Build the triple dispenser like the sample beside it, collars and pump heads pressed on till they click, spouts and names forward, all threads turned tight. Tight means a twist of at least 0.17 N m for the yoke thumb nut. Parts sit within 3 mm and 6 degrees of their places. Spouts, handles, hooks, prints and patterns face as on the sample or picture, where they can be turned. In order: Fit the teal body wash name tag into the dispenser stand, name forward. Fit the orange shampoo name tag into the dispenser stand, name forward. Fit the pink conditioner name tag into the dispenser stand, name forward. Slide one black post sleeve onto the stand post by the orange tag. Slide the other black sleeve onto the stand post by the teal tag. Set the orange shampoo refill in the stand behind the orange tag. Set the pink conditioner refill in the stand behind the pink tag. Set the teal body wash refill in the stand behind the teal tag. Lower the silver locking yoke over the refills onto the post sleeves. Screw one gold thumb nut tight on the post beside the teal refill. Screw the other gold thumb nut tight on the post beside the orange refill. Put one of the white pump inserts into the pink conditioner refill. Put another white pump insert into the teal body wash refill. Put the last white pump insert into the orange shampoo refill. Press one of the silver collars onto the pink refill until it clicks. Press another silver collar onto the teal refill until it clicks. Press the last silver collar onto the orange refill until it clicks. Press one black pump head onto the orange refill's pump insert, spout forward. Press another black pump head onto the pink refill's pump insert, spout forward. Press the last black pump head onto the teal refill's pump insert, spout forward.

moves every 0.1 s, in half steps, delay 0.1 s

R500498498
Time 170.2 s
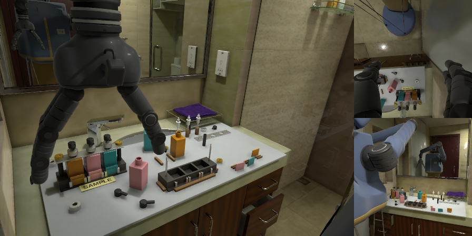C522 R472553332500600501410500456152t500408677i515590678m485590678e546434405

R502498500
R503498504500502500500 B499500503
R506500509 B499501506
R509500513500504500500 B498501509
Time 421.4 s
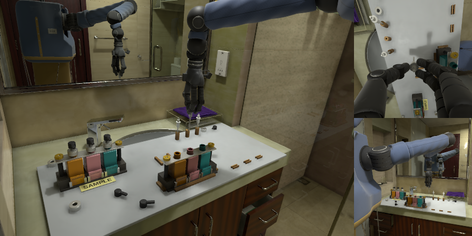C522 R518583481500600502544502410013t500481676i515517678m485516678e618469446

R492472369498468498500
R494470371498470500500e517482493
R495474373496472501500e511484494
R494480381496478499500e501486496
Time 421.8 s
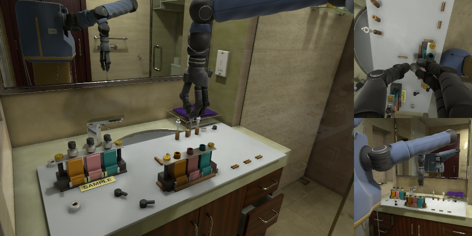C522 R517578455500600503563502422013t500481676i515517678m485516678e622465444

R496490399498482498500
R494502432498488498500
R497508464
R499508486496498501500t500503499i500497499
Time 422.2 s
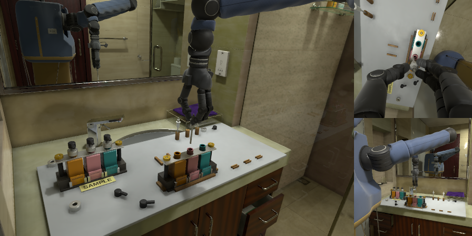C522 R517578440500600502569502428013t500481676i515517678m485516678e620463444

R501502494498498500500t500503500m500498500
hold
hold
R499506494t500503499
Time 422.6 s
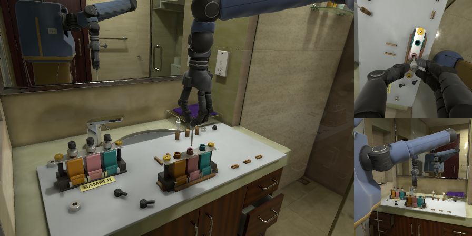C522 R517579440500600501570501429014t500481677i515517678m485517678e621464444

R497520495
R499538496
R500548498
R500554498498502500500e494528509
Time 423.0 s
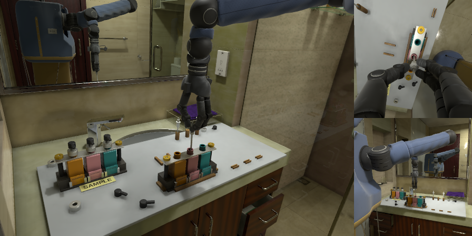C522 R516586439500600501570501429014t500481677i515517678m485517678e619468445

R499556496e487526509
R499554496
R499552496500500498500
R500546498
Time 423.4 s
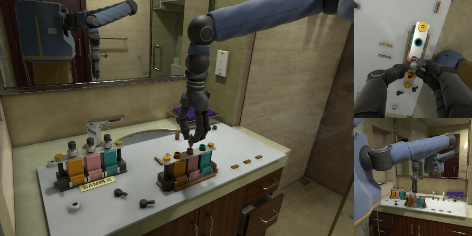C522 R516598439501600500569499428014t500481677i515517678m485517678e616473447

R500540498
R501526496500502502500
R501514496
hold
